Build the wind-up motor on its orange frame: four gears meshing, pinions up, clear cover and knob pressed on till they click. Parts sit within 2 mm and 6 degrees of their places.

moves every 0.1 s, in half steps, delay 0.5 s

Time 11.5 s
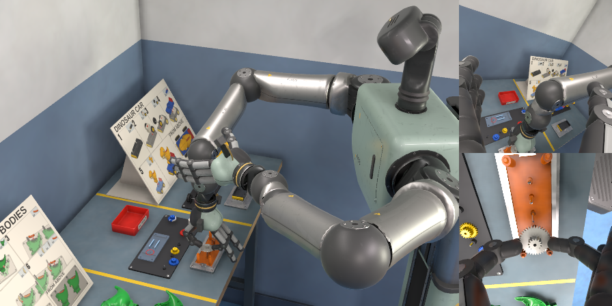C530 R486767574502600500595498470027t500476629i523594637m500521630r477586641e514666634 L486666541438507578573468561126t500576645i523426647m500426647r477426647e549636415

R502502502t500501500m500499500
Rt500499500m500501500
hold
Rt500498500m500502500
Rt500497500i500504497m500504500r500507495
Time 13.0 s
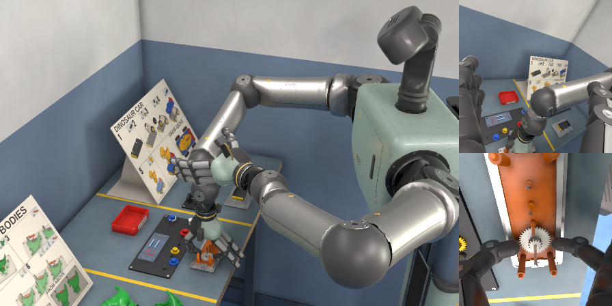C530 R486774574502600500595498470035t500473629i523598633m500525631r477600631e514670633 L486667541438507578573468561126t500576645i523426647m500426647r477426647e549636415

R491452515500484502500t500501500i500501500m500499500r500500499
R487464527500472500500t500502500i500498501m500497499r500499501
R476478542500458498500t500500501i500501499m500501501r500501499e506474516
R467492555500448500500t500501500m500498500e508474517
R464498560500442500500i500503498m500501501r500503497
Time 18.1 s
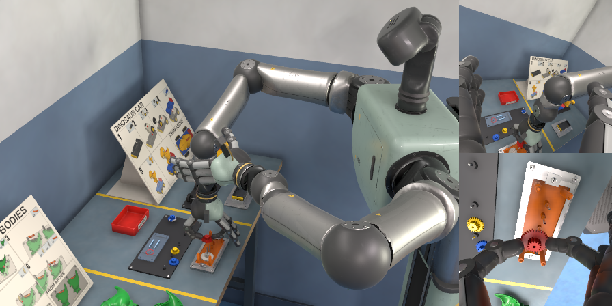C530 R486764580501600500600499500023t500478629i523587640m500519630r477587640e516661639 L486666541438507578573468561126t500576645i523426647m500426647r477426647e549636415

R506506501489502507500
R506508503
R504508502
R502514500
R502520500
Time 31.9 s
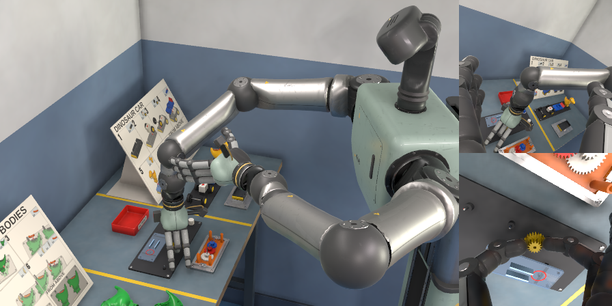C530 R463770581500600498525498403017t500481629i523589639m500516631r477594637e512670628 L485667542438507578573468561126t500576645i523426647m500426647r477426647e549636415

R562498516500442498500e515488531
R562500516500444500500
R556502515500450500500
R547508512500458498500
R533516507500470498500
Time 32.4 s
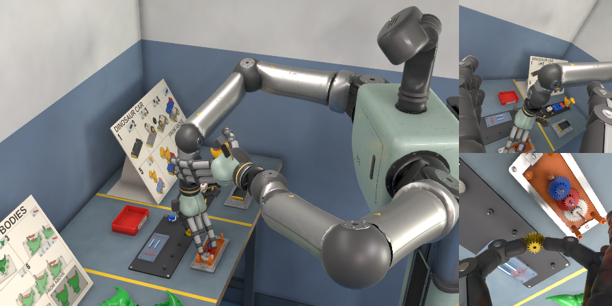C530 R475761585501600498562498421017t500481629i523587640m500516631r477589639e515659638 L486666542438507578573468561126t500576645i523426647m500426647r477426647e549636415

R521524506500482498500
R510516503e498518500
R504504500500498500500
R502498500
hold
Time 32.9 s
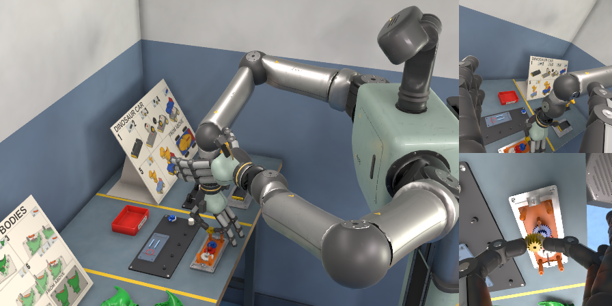C530 R489762588501600499589498454017t500481629i523587641m500516631r477587640e520657646 L486666542438507578573468561126t500576645i523426647m500426647r477426647e549636415

hold
R502502500
R500506500
R500508500
R502508500
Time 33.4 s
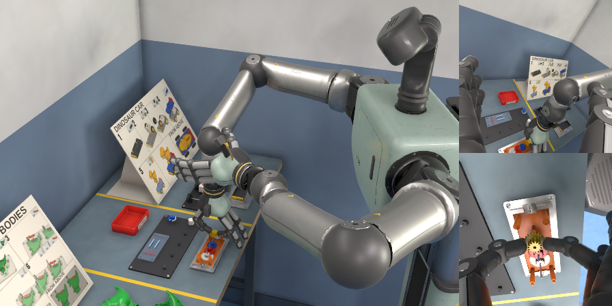C530 R491765589502600499593498462017t500481629i523587641m500516631r477587640e520659647 L486666542438507578573468561126t500576645i523426647m500426647r477426647e549636415

R502514500500500502500
R502520500
R502518500
R502510500t500502499m500497498
Rt500501500m500499500
Rt500499500m500501500
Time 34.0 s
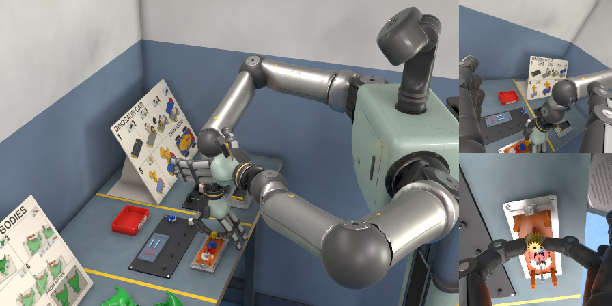C530 R491767589502600499593498462017t500481629i523587641m500516631r477587640e520660646 L485667542438507578573468561126t500576645i523426647m500426647r477426647e549636415

hold
Rt500498500m500502500
Rt500497500i500507496m500504500r500507496
Rt500498500i500511493m500503500r500510493
Rt500499500i500512492r500511492
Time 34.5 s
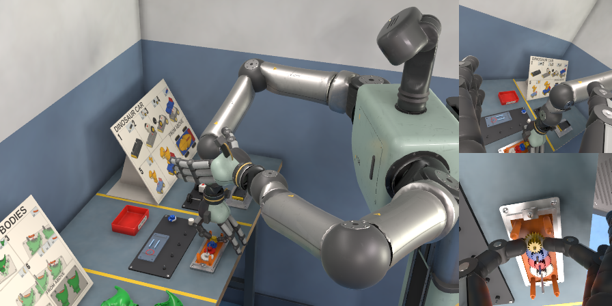C530 R491771589502600499593498462017t500481629i523587641m500516631r477586640e520663646 L486667542438507578573468561126t500576645i523426647m500426647r477426647e549636415

Ri500509493r500509493
hold
Ri500503497r500504497
Rr500503498
Ri500502498
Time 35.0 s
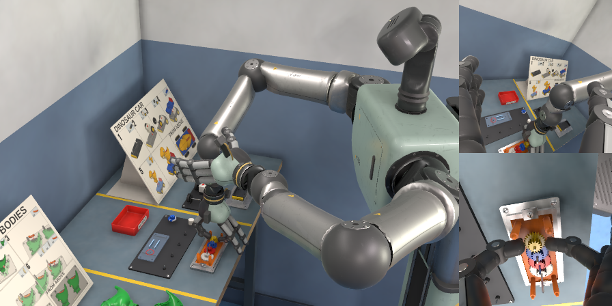C530 R491771589501600499593498462021t500479629i523590639m500518631r477590639e520663646 L486666542438507578573468561126t500576645i523426647m500426647r477426647e549636415

R502496500t500499500i500504497m500502500
R496480500t500495500m500505500
R486464499t500492500i500502498m500508500
R457464494500498500500t500489500m500510500
R429472489500496500500m500509500
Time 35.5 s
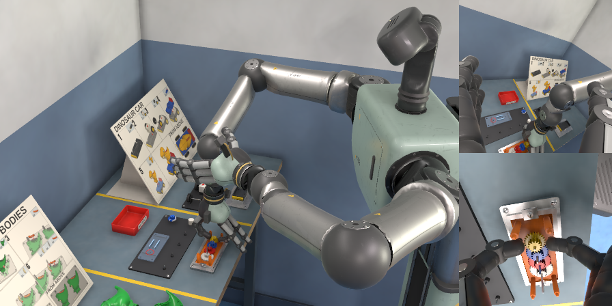C530 R491771589501600499593498462023t500478629i523600631m500519631r477602630e520663646 L486667542438507578573468561126t500576645i523426647m500426647r477426647e549636415

R412484488500494500500
R406492487500494500500t500497501e466496437
R404496487500494502500e467496429
R405498489500494502500
R408502489500494502500
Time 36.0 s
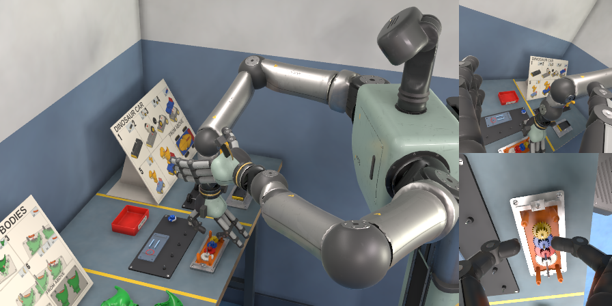C530 R486765588501600499593498463037t500472629i523603629m500527631r477603629e519660645 L486666542438507578573468561126t500576645i523426647m500426647r477426647e549636415

R414508488
R441518492500498502500
R468524497
R488516501500498502500
hold
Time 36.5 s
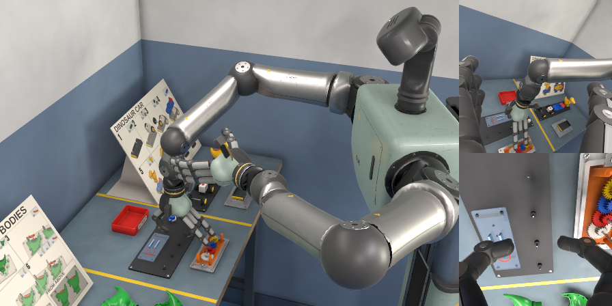C530 R461763585502600499595498468048t500466629i523603629m500532631r477603629e511659628 L485667542438507578573467561126t500576645i523426647m500426647r477426647e549636415

hold
hold
hold
hold
R504500502
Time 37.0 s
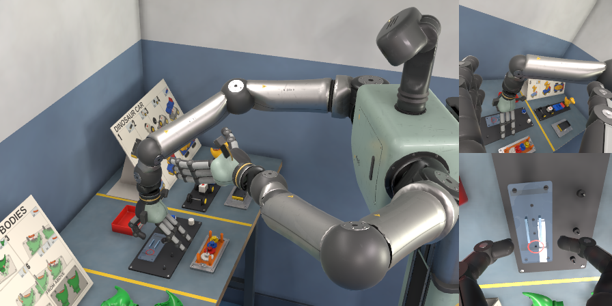C530 R447768583502600499595498470049t500466630i523603629m500532631r477603629e507664612 L485667541438507578573467561126t500576645i523426647m500426647r477426647e549636415

hold
hold
hold
R504512502
R504524500
R504526500
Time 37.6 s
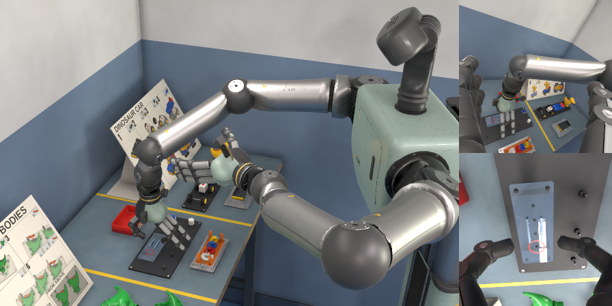C530 R446768583501600499596499471049t500466630i523603629m500532631r477603629e507664612 L485667541438507578573468561126t500576645i523426647m500426647r477426647e549636415

R502518500
R502512502
R504508500t500501499m500498499
Rt500504499m500495499
Rm500495500
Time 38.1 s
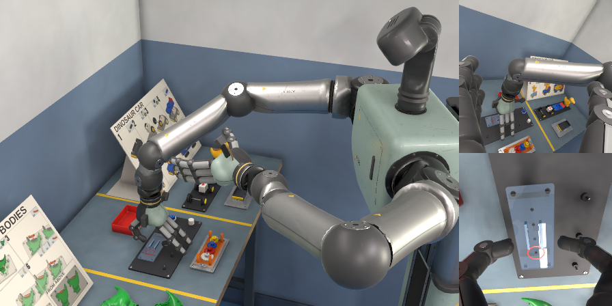C530 R447772583501600499596498471049t500466630i523603629m500532631r477603629e507666612 L486667541438507578573468561126t500576645i523426647m500426647r477426647e549636415

Rm500495500
R502498502t500499500i500499501m500498499
Rt500501500i500495504m500495498r500497502
Ri500494505r500494505
Rt500504499i500494505m500494499r500494505
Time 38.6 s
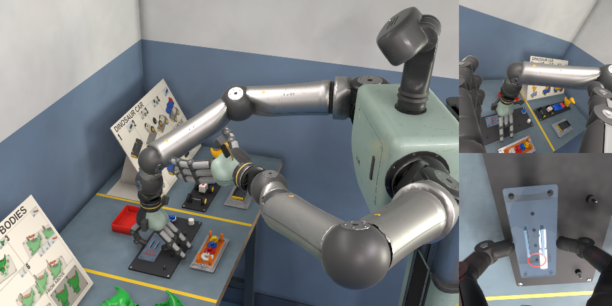C530 R447775583501600499596498471045t500468629i523603629m500530630r477603629e507669610 L486666541438507578573468561126t500576645i523426647m500426647r477426647e549636415

Ri500494505r500494505
Ri500494505r500494505
Ri500494504r500494504
R504496502i500498501r500498502
R504478502i500501499r500501499
R510456501i500500499r500501499
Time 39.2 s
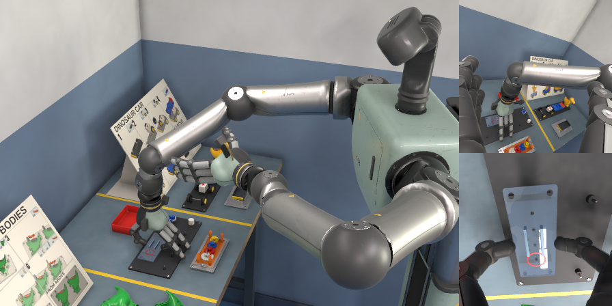C530 R447774583501600499596499471043t500468629i523597634m500528630r477598633e507668610 L486666541438507578573468561126t500576645i523426647m500426647r477426647e549636415

R532442499t500505499i500499500m500492498r500501499
R556442497t500506498i500498501m500491497r500499500
R578456497i500499501m500490497r500497501
R594476495t500507498i500498502m500489496r500496502e518476565
R600492494t500508498i500497502m500488496r500496503
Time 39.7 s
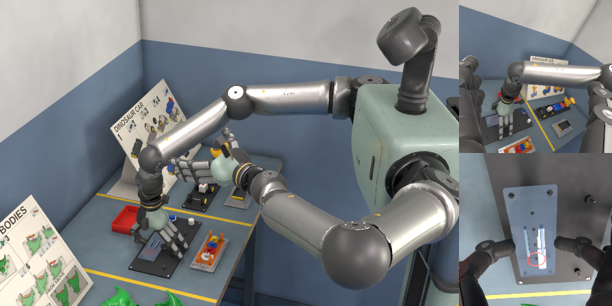C530 R447773584501600499596498471043t500468629i523591638m500528631r477592638e507667611 L485667541438507578573467561126t500576645i523426647m500426647r477426647e549636415

R600498492i500496502m500487495r500497502
R596502493t500509497r500496503
R588504494i500496502m500486494r500496502
R568508495t500510496i500496502m500485494r500496502
R544512498i500496502m500484493r500496502
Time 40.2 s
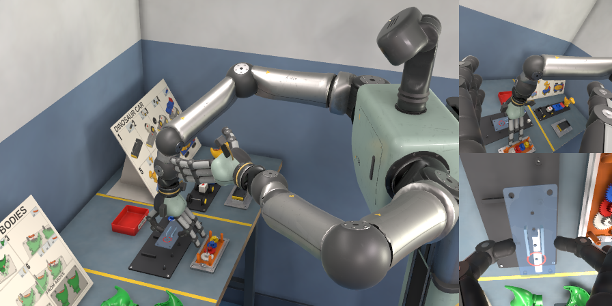C530 R462761582500600499596499471042t500468629i523590639m500528631r477589638e511658628 L486666542438507578573468561126t500576645i523426647m500426647r477426647e549636415

R522510498t500511496i500496502m500483493r500496502
R508504499i500496502r500496502
hold
hold
Ri500498501r500498501
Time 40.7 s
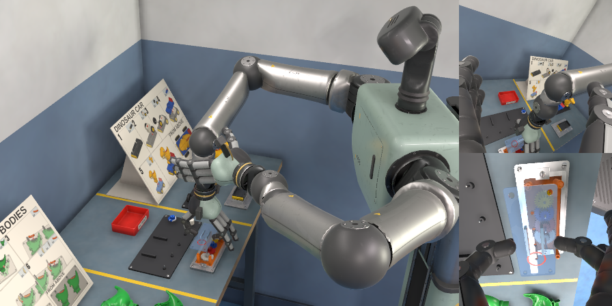C530 R484762581501600499596499471042t500468630i523585641m500528631r477585642e516658639 L486666542438507578573468561126t500576645i523426647m500426647r477426647e549636415

R502500500
R502504500
R502508500
R502508500
R502506500
R502506500
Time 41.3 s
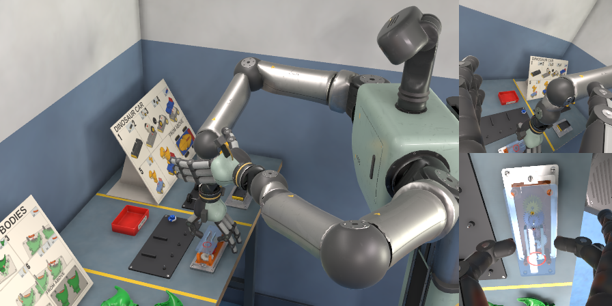C530 R488763580501600499596499471042t500468630i523579644m500528631r477579644e516659640 L486667542438507578573468561126t500576645i523426647m500426647r477426647e549636415

R502508500
R502510502
R502510502
R502512500
R502516500
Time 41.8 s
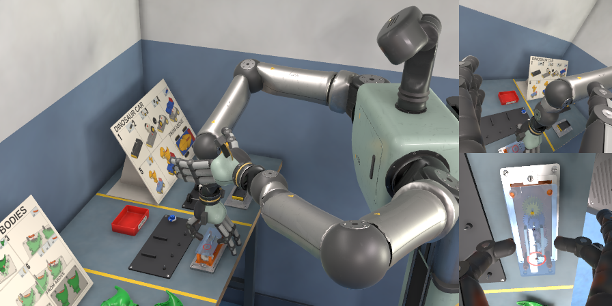C530 R488765580501600499596499471042t500468630i523578645m500528631r477578645e516661640 L486667542438507578573468561126t500576645i523426647m500426647r477426647e549636415

R504518502
hold
R504510502e495500492
R504504502
R504496502
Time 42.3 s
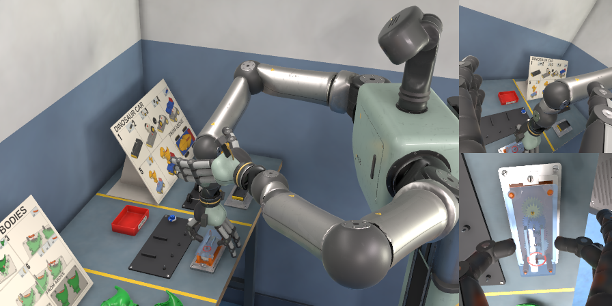C530 R488767580501600499596499471043t500468629i523578645m500529630r477578645e516662639 L486666541438507578573468561126t500576645i523426647m500426647r477426647e549636415

R504492502
R502492500
hold
R502496500
hold
